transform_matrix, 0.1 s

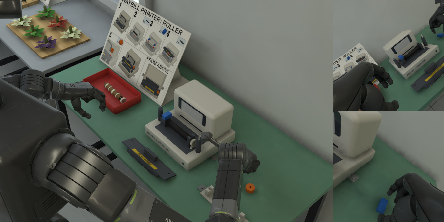R 507 -327 47, 2 14 -99, 99 -12 0, 28, tips 15 17 125, 15 76 125, 6 43 74, -10 40 66, -21 39 60. L 383 138 152, 25 -24 -94, -83 44 -34, 35, tips 15 -22 125, 23 -71 125, 6 -71 125, -10 -40 66, -22 -39 60. Base. Camera -303 -647 1052, 61 44 -66, 58 -81 -1
right matrix: 0.119 0.993 0.018 0.507 0.982 -0.120 0.143 -0.327 0.144 0.001 -0.990 0.047; gripper: 0.028; thumb: 0.015 0.017 0.125; index: 0.015 0.076 0.125; middle: 0.006 0.043 0.074; ring: -0.010 0.040 0.066; little: -0.021 0.039 0.060
left matrix: -0.493 -0.832 0.255 0.383 -0.865 0.440 -0.241 0.138 0.088 -0.339 -0.937 0.152; gripper: 0.035; thumb: 0.015 -0.022 0.125; index: 0.023 -0.071 0.125; middle: 0.006 -0.071 0.125; ring: -0.010 -0.040 0.066; little: -0.022 -0.039 0.060
base: 0.000 0.000 0.000

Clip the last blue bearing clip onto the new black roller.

right matrix: 0.119 0.993 0.018 0.507 0.982 -0.121 0.142 -0.326 0.143 0.000 -0.990 0.031; gripper: 0.025; thumb: 0.015 0.021 0.125; index: 0.015 0.073 0.125; middle: 0.006 0.044 0.074
left matrix: -0.493 -0.832 0.255 0.383 -0.865 0.439 -0.241 0.138 0.089 -0.340 -0.936 0.152; gripper: 0.034; index: 0.023 -0.072 0.125; ring: -0.010 -0.041 0.065; little: -0.021 -0.039 0.060
